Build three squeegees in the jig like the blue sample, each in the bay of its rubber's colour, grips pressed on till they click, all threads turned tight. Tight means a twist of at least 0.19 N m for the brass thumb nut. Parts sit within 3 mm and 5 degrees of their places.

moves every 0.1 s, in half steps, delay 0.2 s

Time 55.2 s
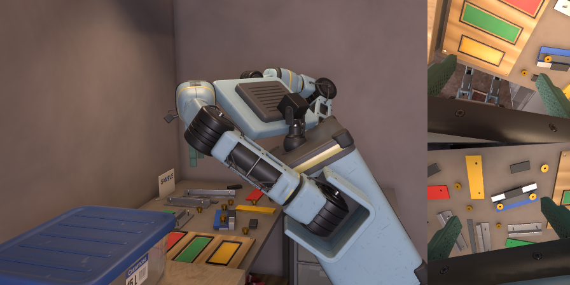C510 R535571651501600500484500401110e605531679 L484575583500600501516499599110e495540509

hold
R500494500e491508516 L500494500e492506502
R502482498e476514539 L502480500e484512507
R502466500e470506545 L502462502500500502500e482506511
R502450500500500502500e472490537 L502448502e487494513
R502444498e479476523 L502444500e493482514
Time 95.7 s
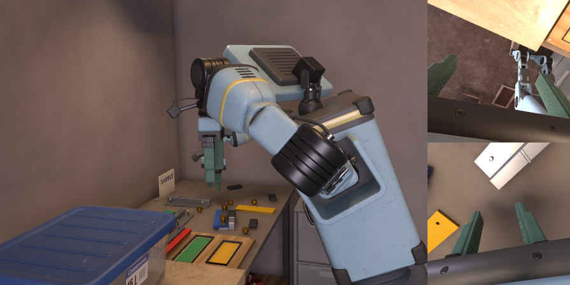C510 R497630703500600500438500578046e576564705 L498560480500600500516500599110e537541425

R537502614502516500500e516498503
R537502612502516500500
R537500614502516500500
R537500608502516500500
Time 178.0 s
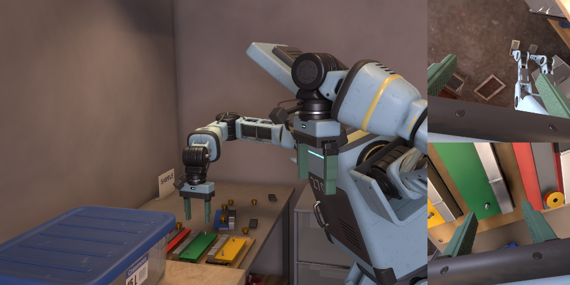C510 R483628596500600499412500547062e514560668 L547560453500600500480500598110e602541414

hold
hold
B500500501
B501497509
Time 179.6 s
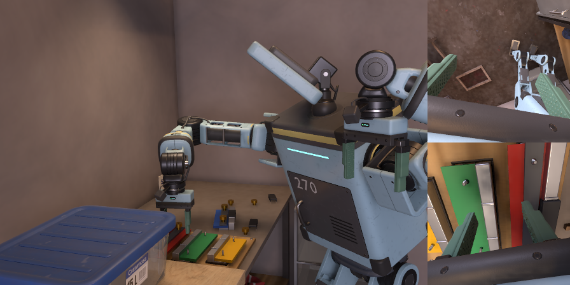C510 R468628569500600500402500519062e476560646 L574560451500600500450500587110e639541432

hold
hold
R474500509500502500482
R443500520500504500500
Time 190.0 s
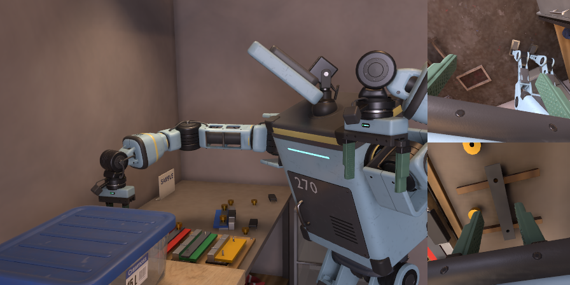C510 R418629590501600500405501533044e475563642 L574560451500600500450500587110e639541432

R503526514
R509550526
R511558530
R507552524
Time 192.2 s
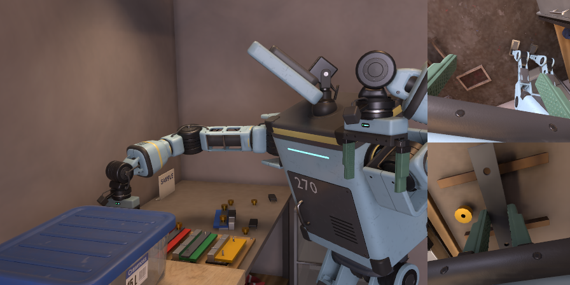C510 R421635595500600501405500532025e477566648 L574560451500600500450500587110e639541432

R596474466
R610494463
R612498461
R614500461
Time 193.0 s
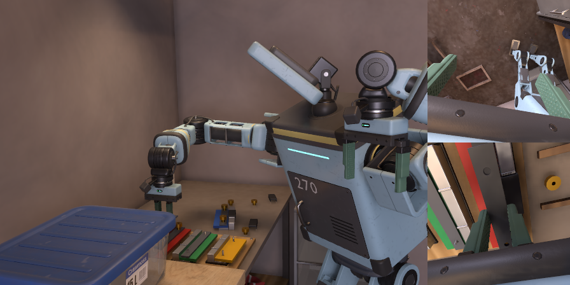C510 R463626582499600500405499533025e481560657 L574560451500600500450500587110e639541432

R614500461e485494467
R616502461500500496500e482496455
R610500461
R598516466
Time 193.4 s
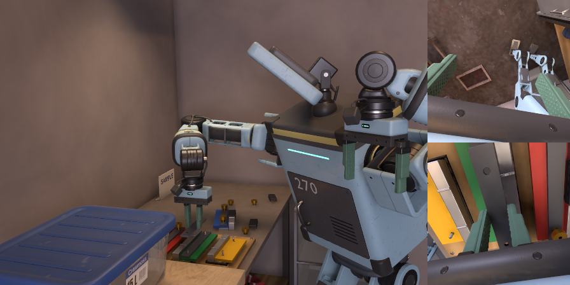C510 R487626574499600500405499533025e478559650 L574560451500600500450500587110e639541432

R579528473
R561536479
R545540486500500500500
R524526493
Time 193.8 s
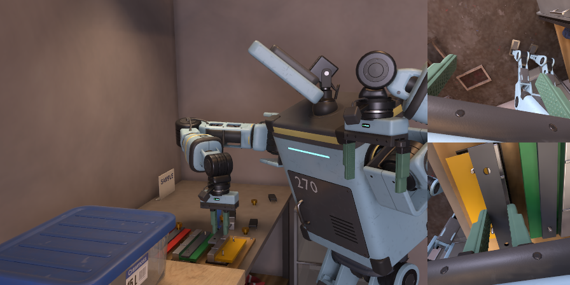C510 R505632568500600500405500533025e474562638 L574560451500600500450500587110e639541432

hold
R500500500
hold
hold
R498502500502502500500
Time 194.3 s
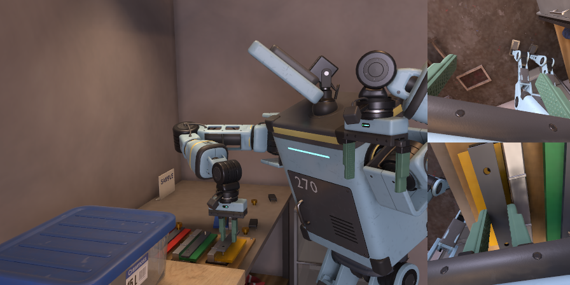C510 R508635567500600500405500533025e473564635 L574560451500600500450500587110e639541432

R498506500
R500508500e498498494
R500510500
R500510500
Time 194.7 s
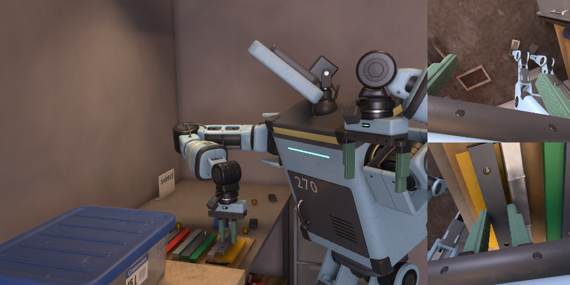C510 R508636567500600501406500534025e473564634 L574560451500600500450500587110e639541432

R500508500
hold
R500502500
hold
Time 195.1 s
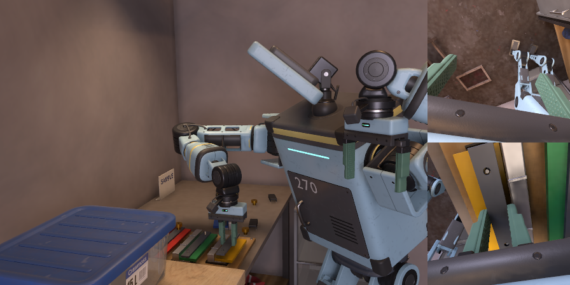C510 R508638567500600501406500533025e473565634 L574560451500600500450500587110e639541432

hold
R500500500500500500510
hold
hold
hold
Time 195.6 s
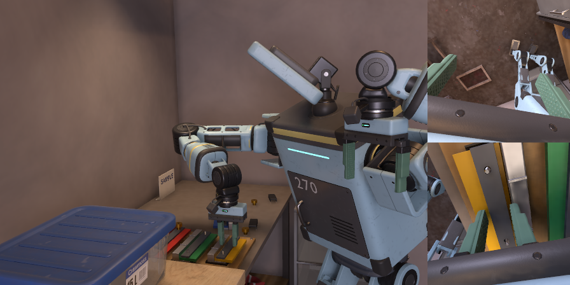C510 R508638567500600501406500533035e473565634 L574560451500600500450500587110e639541432

hold
hold
R500474500
R494450500500502498509
R460452498500508500500
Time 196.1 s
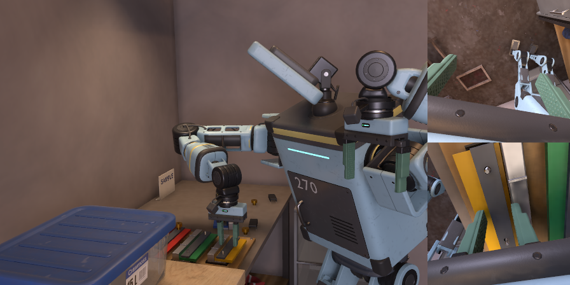C510 R508638567500600501406500533035e473565634 L574560451500600500450500587110e639541432

R424472501500516500500
R402486500500522500500e508488536
R392494499500526500500e507492526
R390500499500524500500e505498516
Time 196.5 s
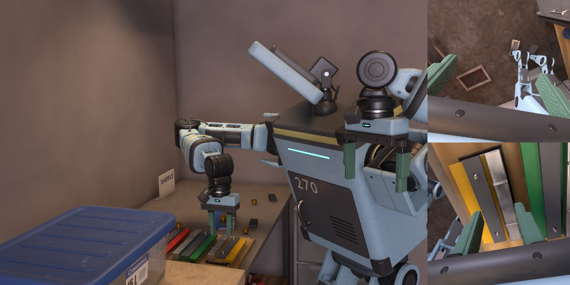C510 R497629567500600501409500541044e475560641 L574560451500600500450500587110e639541432

R390500499500524502500
R390500499500526502500
R392502501500524502500
R390500499500524502500
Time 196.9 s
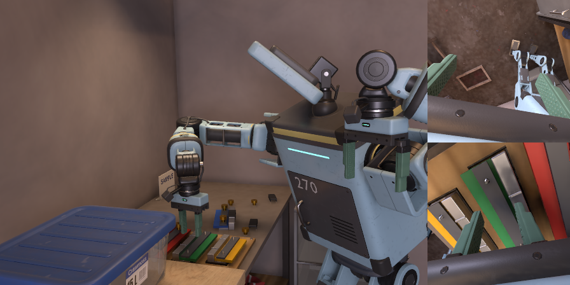C510 R473629566500600501418500557044e475560643 L574560451500600500450500587110e639541432

R392500499500524502500
R394500500500524502500
R392500499500524502500e492498462
R390498499500524502500
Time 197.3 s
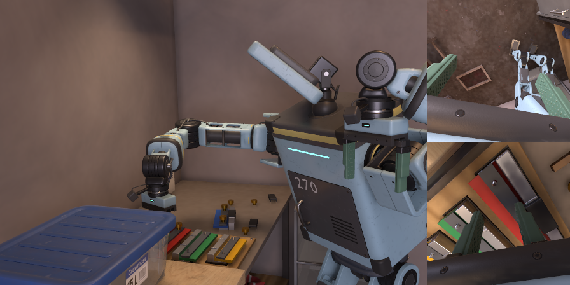C510 R450629566500600501430500571044e474562638 L574560451500600500450500587110e639541432

R390498499500524502500
R400500498500524502500
R408500498500522502500
R418500499500518502500e497508424
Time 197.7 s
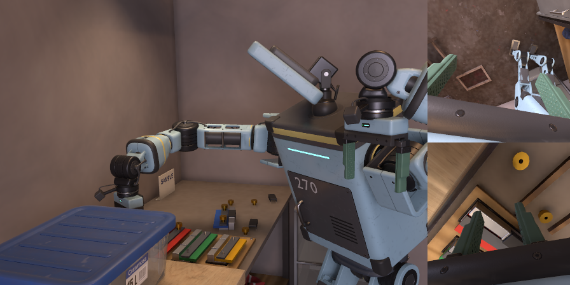C510 R427629566500600500444500583044e472563626 L574560451500600500450500587110e639541432

R430500499500514502500
R452498498500510502500
hold
R496500498
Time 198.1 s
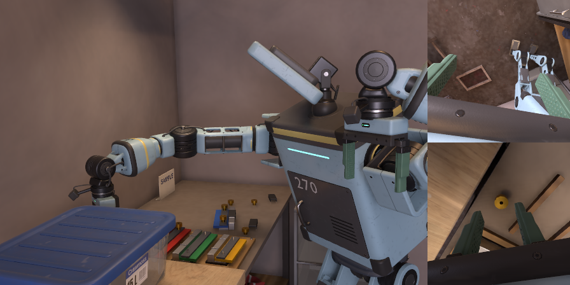C510 R410629565501600500455501589044e472566611 L574560451500600500450500587110e639541432

hold
hold
R510518502
R526542509
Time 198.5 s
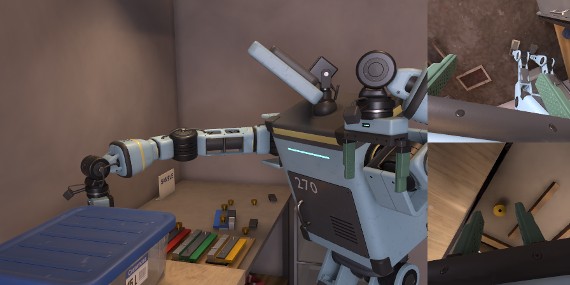C510 R409629565500600500456500590044e472566610 L574560451500600500450500587110e639541432

R532556511
R528554509
R518548505
R508542502
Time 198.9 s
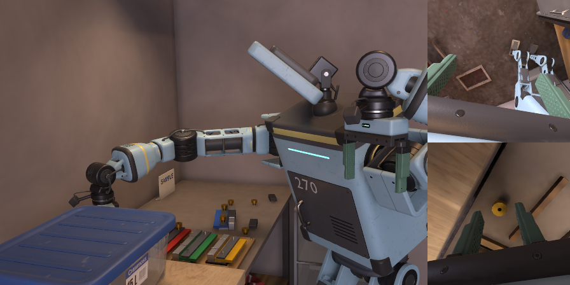C510 R414637567500600500456500590044e471569618 L574560451500600500450500587110e639541432

R502530500
hold
hold
R500498500500500500460
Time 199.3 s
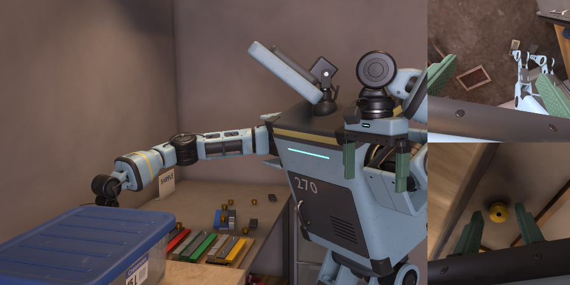C510 R415645567500600500456500590044e472572618 L574560451500600500450500587110e639541432

R500500500500500500460
R500500500500500500460
hold
hold
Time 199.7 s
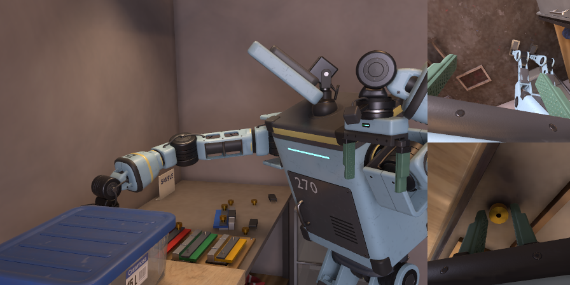C510 R415645567500600500456500590023e472572618 L574560451500600500450500587110e639541432

hold
R500468500
R500436500
R500412498
R502408498
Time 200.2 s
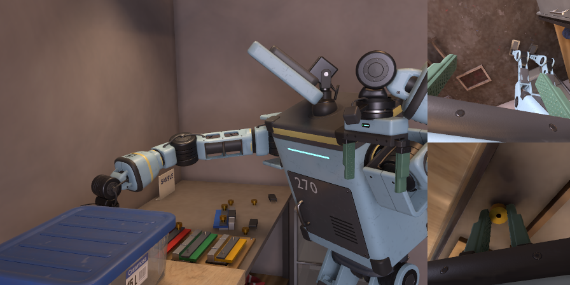C510 R415640567500600500456500590023e471568620 L574560451500600500450500587110e639541432

R500402498
R500406498
R500418500
R500434500
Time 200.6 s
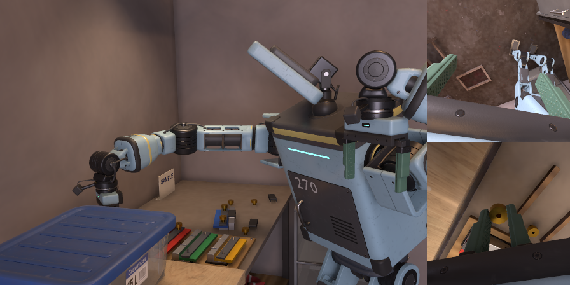C510 R415620567499600500456500590023e472559621 L574560451500600500450500587110e639541432

R500462500
hold
hold
hold
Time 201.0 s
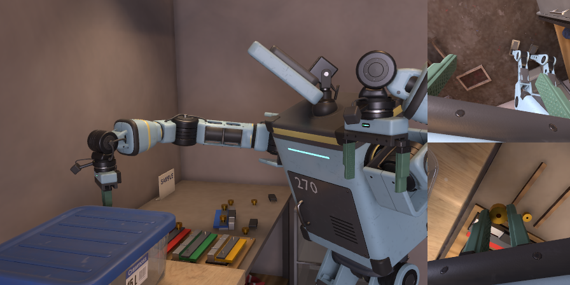C510 R415609567500600500456500590023e472555621 L574560451500600500450500587110e639541432

hold
B500501499
B501505496
B502510493
B502515489
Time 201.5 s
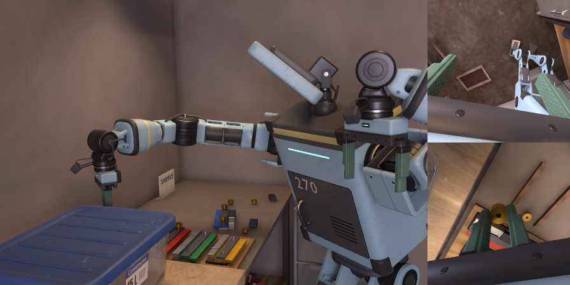C510 R416609568500600500456500590023e473555620 L574560451500600500451500587110e639541431

B503520485
R502498498 B504524481
B505527479
B505531477
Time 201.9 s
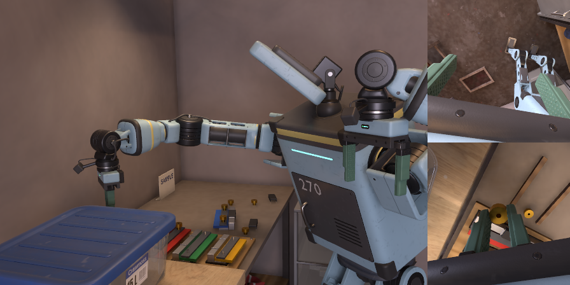C510 R419609567500600500460500592023e478555618 L572560444500600500455500589110e636541422

B506534475
B506536472
B506536472
B506537472
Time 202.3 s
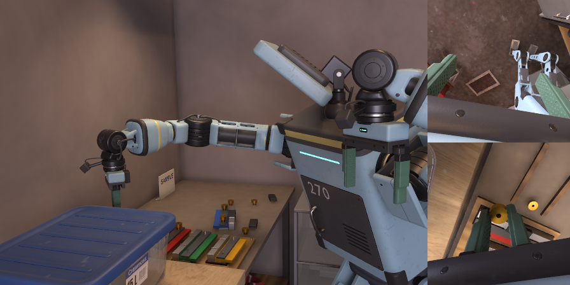C510 R424609567500600500467500594023e486555613 L567560432500600500461500592110e629541406

B507537472
B507536472
B506534473
B505531476
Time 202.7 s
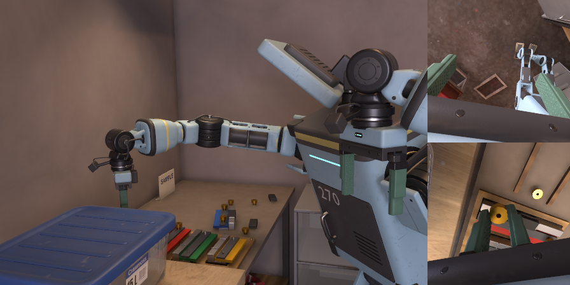C510 R429609566500600500475500597023e496555607 L560560420500600500469500595110e620541388

B505528478
B504525481
B503521484
B503517487
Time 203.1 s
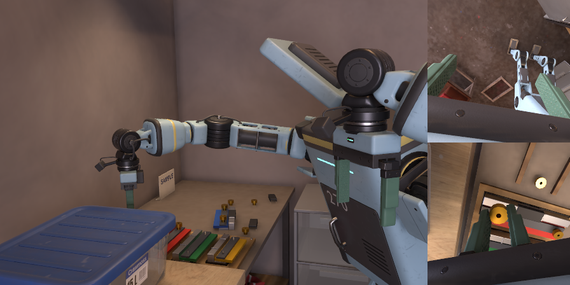C510 R433609566500600500482500598023e503555602 L555560411500600500476500597110e612541375

B502512491
B501507495
hold
hold
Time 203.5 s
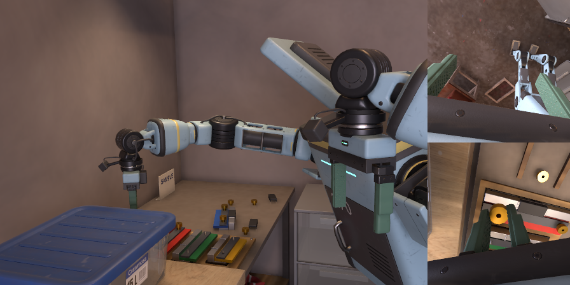C510 R435609565500600500485499599023e506555599 L552560406500600500479500598110e608541369

hold
hold
hold
R512516495500474500500
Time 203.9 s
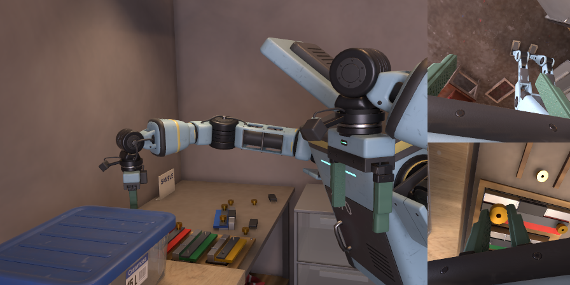C510 R435609565500600500485500599023e506555599 L552560407500600500479500598110e608541369

R526536491500448500500
R535550487500432500500
R537552486500424500500
R539554484500420500500
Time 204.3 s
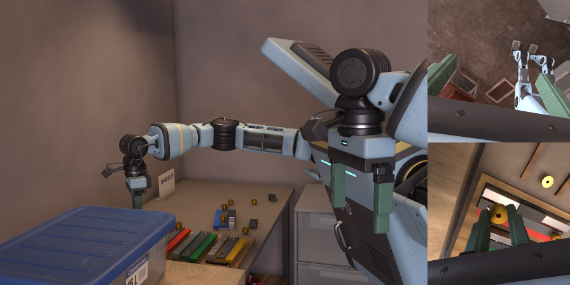C510 R440615563500600500454499589023e507558604 L552560407500600500479500598110e608541369

R539554484500422498500
R533546487500434498500
R524534491500448500500
R514520495500470500500
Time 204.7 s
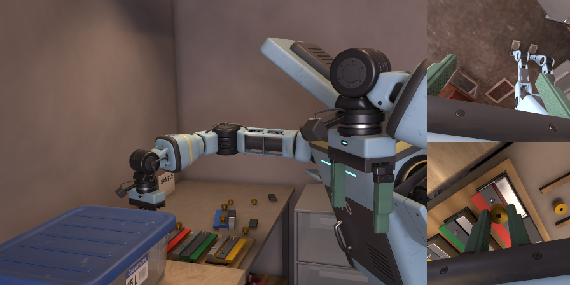C510 R448627560500600500414500551023e509563608 L552560407500600500479500598110e608541369

hold
hold
hold
R500514500
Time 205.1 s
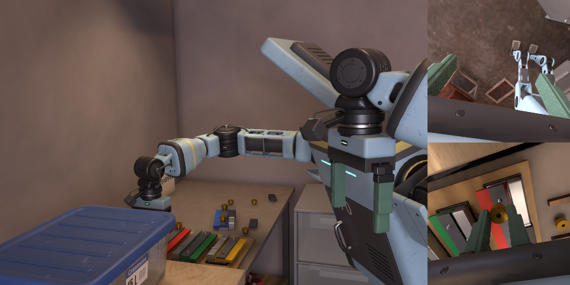C510 R450629559500600500408500539023e509564609 L552560407500600500479500598110e608541369

R500528502
R500528502
R500518500
R500514500
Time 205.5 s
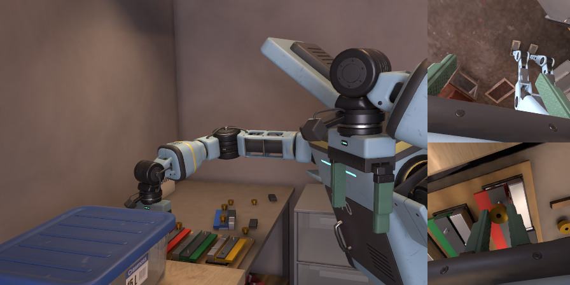C510 R450633560500600500408500539023e509566609 L552560407500600500479500598110e608541369

R500516500
hold
hold
hold
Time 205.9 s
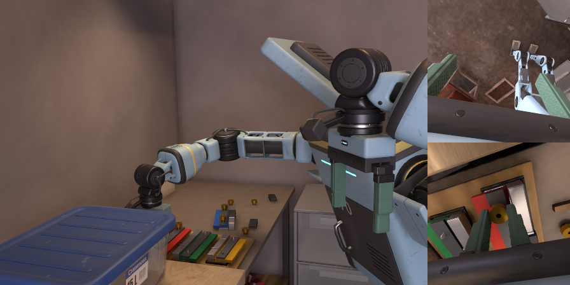C510 R450635560500600500408500539023e509567609 L552560407500600500479500598110e608541369

R500508500500542500504e500494500
R500508500500586500500
R500508500500606500500
R500508500500606500500
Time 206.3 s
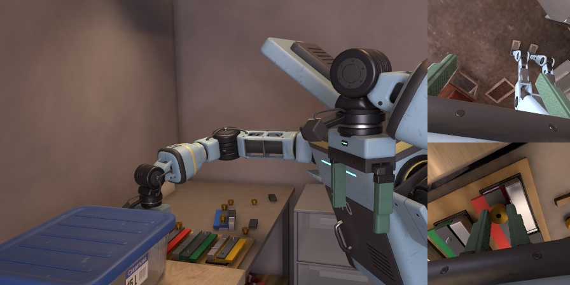C510 R450635560500600500424500565023e509566609 L552560407500600500479500598110e608541369

R500508500500608500500
R500506500500608500500
R500506500498606500500e500496500
R500506500498608500500
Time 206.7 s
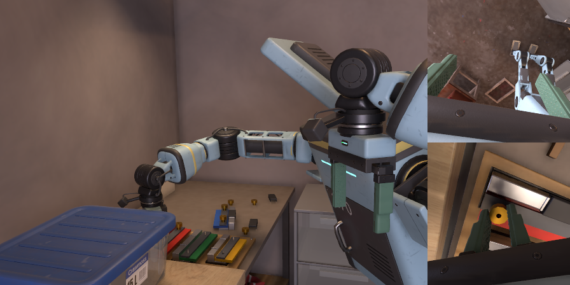C510 R450635560500600501492499600023e509566609 L552560407500600500479500598110e608541369

R500506500500608500500
R500506500500608500500
R500506500500606500500
R500506500500608500500e500494498
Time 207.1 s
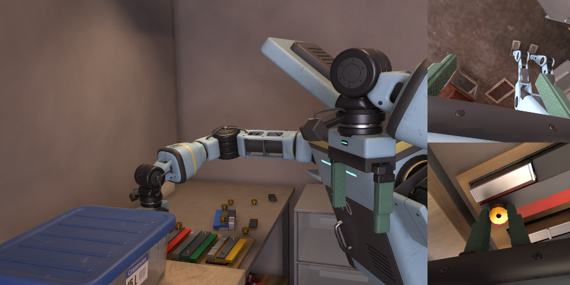C510 R450635560500600500565500576023e509565609 L552560407500600500479500598110e608541369

R500506500500608500500
R500506500500608500500
R500506500500606500500
R500506500500600500500
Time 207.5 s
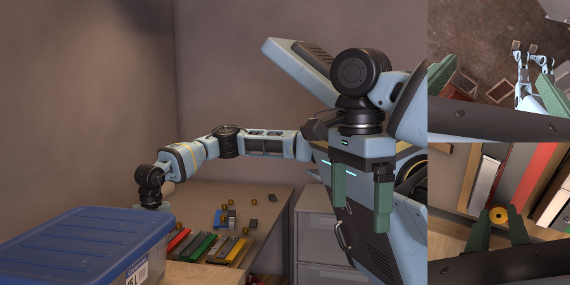C510 R450635560500600501600500509023e508564608 L552560407500600500479500598110e608541369

R500506500500564500500
R500506500500526500500
hold
hold
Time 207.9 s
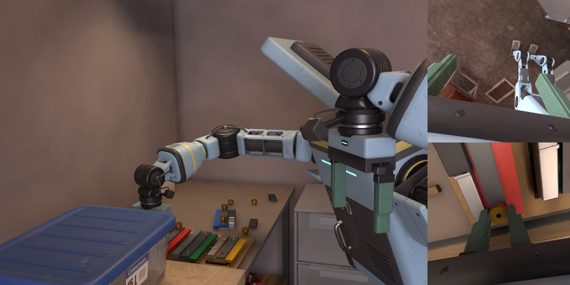C510 R450635560500600501592500462023e508564608 L552560407500600500479500598110e608541369

R500506500500500500510
hold
hold
hold
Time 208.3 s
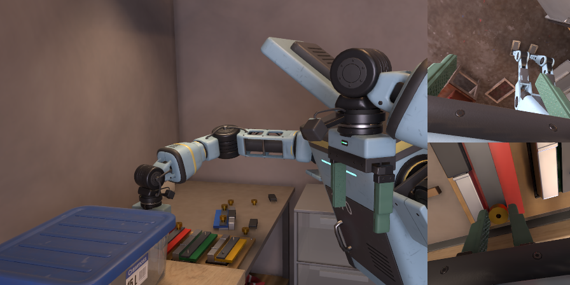C510 R450636559500600501592500461033e508565608 L552560407500600500479500598110e608541369

R500500500500494500500
R500498500500456500500
R500496500500416500500
R500496502500400500500e500498502
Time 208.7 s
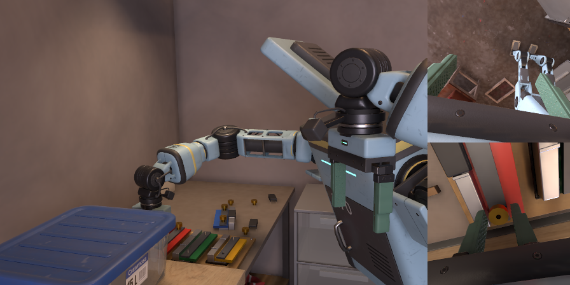C510 R450636559500600501597500474033e508565608 L552560407500600500479500598110e608541369

R500500502500396500500
R500500500500394500500
R500500500500394500500
R500500500500394500500
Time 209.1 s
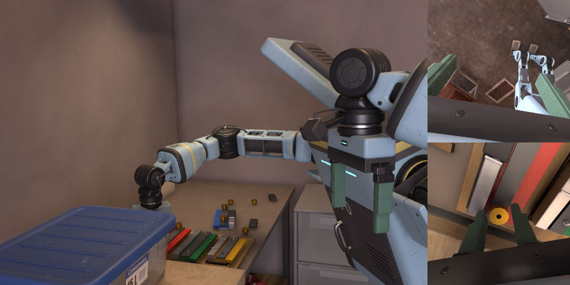C510 R450636560500600500587500548033e509565609 L552560407500600500479500598110e608541369

R500502500500396500500e500498500
R500500498500396500500
R498498498500394500500
R500500500502392500500
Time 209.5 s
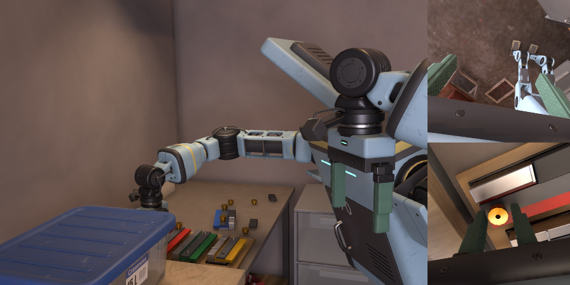C510 R450636560500600500529500596033e509565609 L552560407500600500479500598110e608541369

R500502500500392500500
R500500500500394500500
R500500502500394500500e500498500
R500500500500394500500
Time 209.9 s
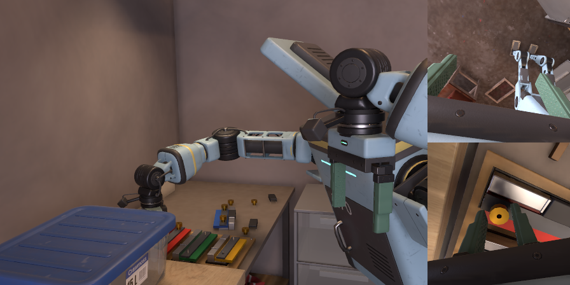C510 R450636560500600500452500588033e509567609 L552560407500600500479500598110e608541369

R500500500500402500500
R500504500500438500500
R500502500500476500484
R500502500
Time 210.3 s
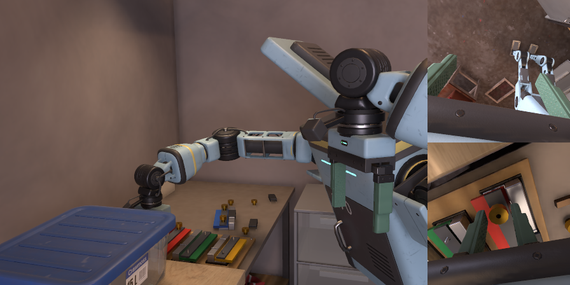C510 R450636560500600500408500540033e509567609 L552560407500600500479500598110e608541369

hold
hold
R500500500500508500500
R500500500500544500500
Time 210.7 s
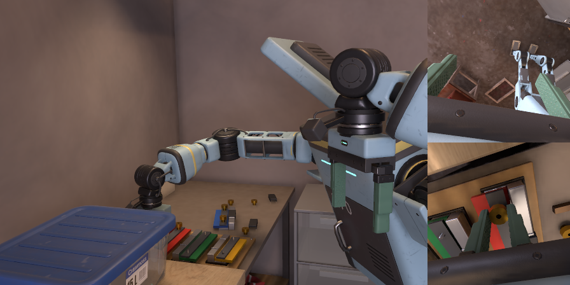C510 R450636560500600500408500538023e509567609 L552560407500600500479500598110e608541369

R500500500500584500500
R500500500500602500500e498494498
R500500500500606500500
R500500500500606500500
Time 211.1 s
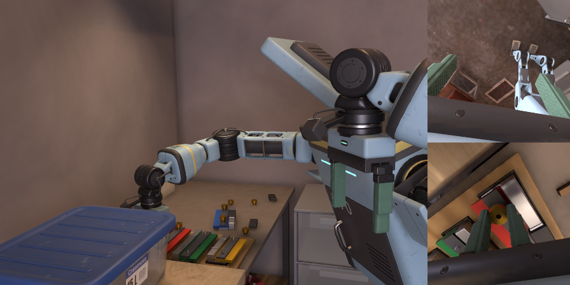C510 R450636560500600500438500579023e509566609 L552560407500600500479500598110e608541369

R500500500500606500500
R500500500500606500500
R500500500500604500500e500494498
R500500500500606500500
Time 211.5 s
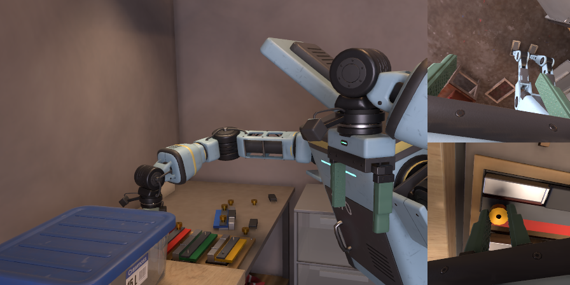C510 R450636560500600500512500599023e509566609 L552560407500600500479500598110e608541369

R500500500500606502500
R500500500500604502500
R500500500498606500500
R500500500498606500500e500492500
